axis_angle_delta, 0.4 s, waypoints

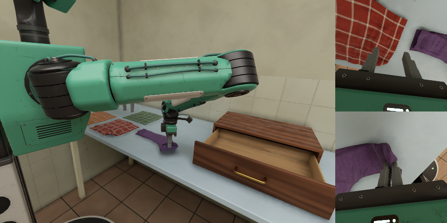R 495 -157 61, 0 1 -100, -58 -82 -1, 4. L 487 243 146, 1 0 -100, 37 -93 1, 51. Base. Camera 9 -666 462, 64 70 -31, 75 -66 4

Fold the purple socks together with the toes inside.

right position: 0.1 0.1 0.6; rotation: -0.70 0.65 0.31 0.2; gripper: 0.1
left position: 0.0 -0.1 -0.1; rotation: 0.82 0.57 0.09 0.3
base: 0.0 0.0 0.0
